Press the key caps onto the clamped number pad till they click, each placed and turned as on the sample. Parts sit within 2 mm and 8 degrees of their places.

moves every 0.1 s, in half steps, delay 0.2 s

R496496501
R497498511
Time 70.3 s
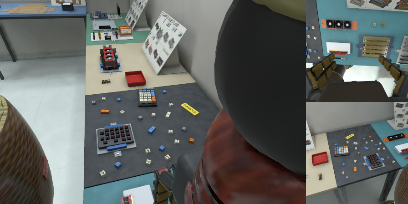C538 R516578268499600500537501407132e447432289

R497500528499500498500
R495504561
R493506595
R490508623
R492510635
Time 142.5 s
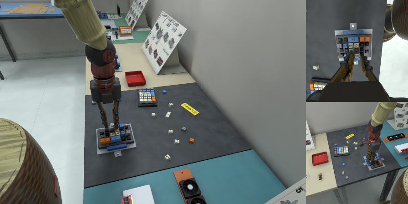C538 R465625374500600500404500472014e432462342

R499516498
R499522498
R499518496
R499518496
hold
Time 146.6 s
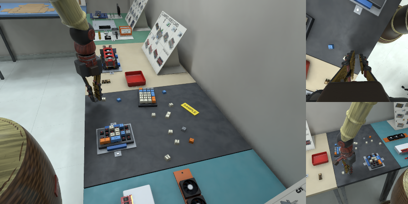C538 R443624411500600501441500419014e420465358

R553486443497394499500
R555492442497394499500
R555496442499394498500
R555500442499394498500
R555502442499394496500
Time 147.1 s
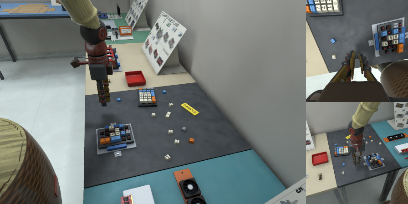C538 R457620397499600500529500404014e426462350

R553506443499394496500
R553508443499394498500
R552508441497394499500
R553508443499396498500
R548508448499404498500
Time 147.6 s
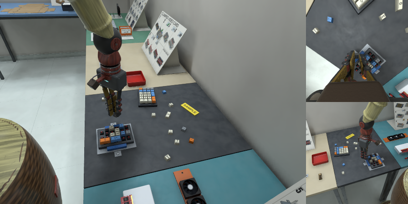C538 R471622383499600501594501466014e434463344

R534508462499430498500
R520506477499460496500
R507502489499482496500
hold
R499498498500500500500
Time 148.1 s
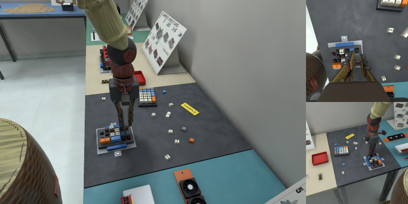C538 R480624374500600500596500526014e439464341

R499498498
hold
R499502498
R499512496
R499514496
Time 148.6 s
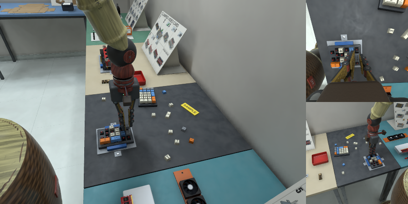C538 R480624374500600500596500527014e439464341

hold
R499498498
hold
hold
R497498499500500500510
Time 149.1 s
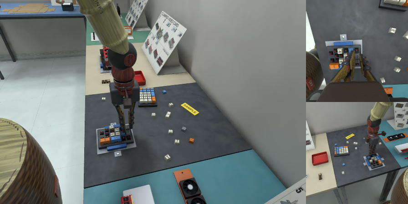C538 R480627374500600500596500527014e440465342

R497498499500500500509
hold
hold
hold
R497498497
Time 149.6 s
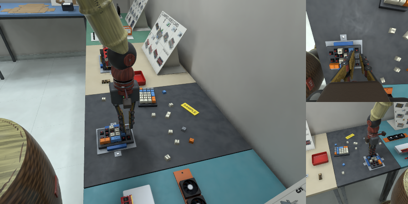C538 R480627374500600500596500527023e440465342

hold
hold
R499494496500500500484
R499488496
hold
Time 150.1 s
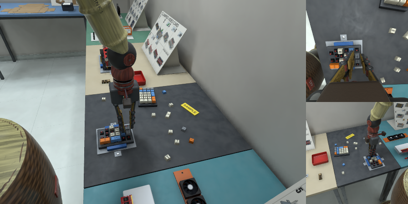C538 R480627374500600500596500527020e440465342

R499494498
R499502498
R499506498
R499516498
R499522498
